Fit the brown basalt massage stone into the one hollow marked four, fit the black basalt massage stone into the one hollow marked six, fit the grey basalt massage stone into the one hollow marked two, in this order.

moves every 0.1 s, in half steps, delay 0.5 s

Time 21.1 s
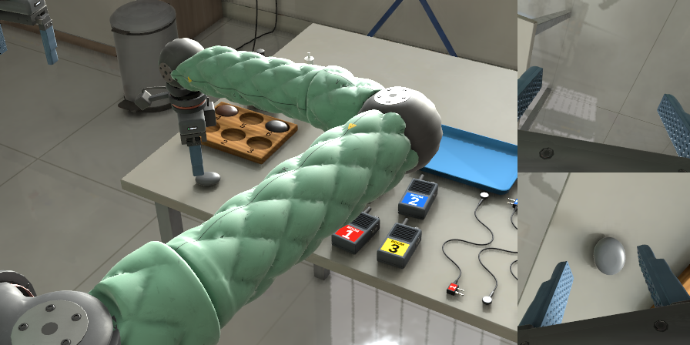C537 R459743581500600501485499599062e540665486 L383693604500600500410500544110e265654559

R506526499e490518512
R502518498500502500490
R500508498
R500504498
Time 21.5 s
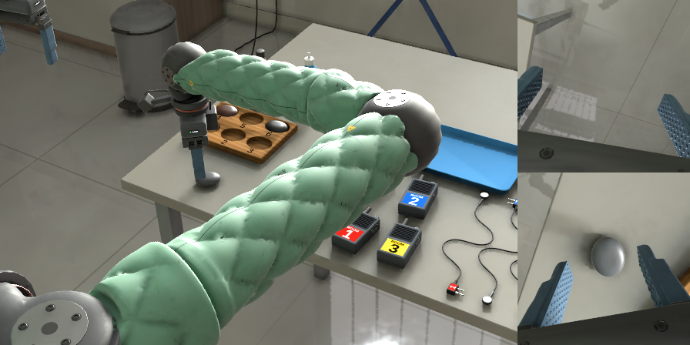C537 R460747582500600500492500600062e540669486 L383692604500600500410500544110e265654559

hold
hold
R502496498500500500460
R502496498500500500460
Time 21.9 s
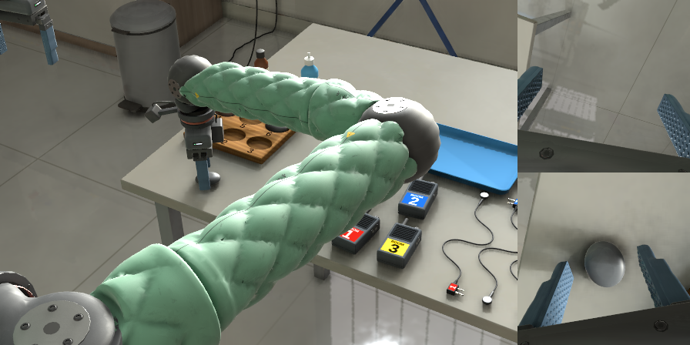C537 R461753582500600499495501600056e540670486 L383692604500600500410500544110e265654559

R500496498502500500490
R500496498502500500490
R502496498500500500490
hold
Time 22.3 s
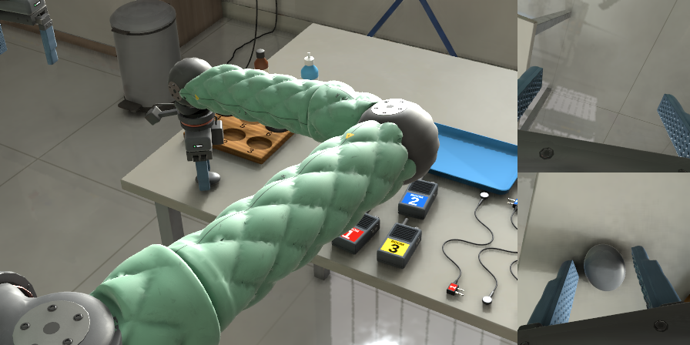C537 R461754583500600499495501600041e540671486 L383692604500600500410500544110e266654559

hold
hold
hold
hold
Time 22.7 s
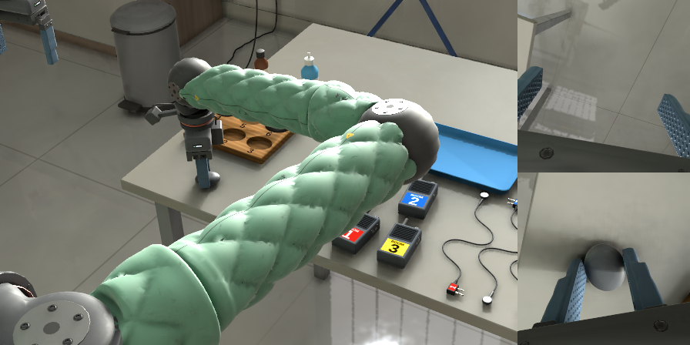C537 R461754583500600500495500600036e540670486 L383692604500600500410500544110e265654559

R500474500500504500500
R503452506500510500500
R510436525500522500500
R517438542500532500500
R520454561500536500500
R527470575502538500500
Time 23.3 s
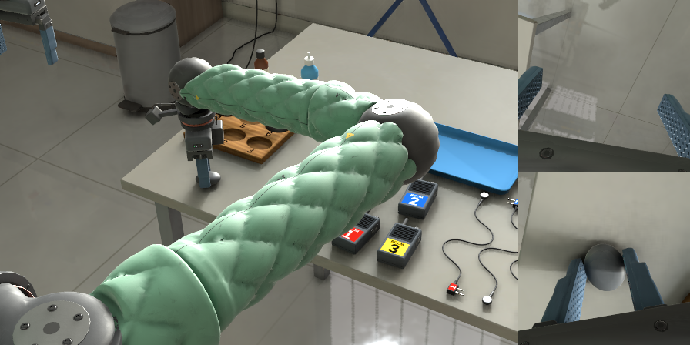C537 R461752583500600500496500600036e540670486 L383693604500600500410500544110e265654559

R527488579502536500500
R529496578502536500500
R527504577502536500500e443518548
R526510571502534500500e443518546 Le509506507
